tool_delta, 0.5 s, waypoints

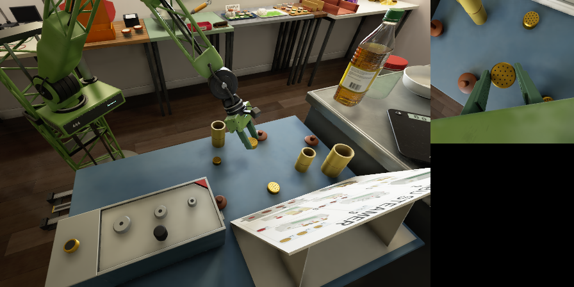R 132 515 492, 47 84 -26, -49 0 -87, 47. Base. Camera 1508, -1 72 69, 100 1 0

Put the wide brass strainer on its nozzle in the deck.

R459678417481500529491
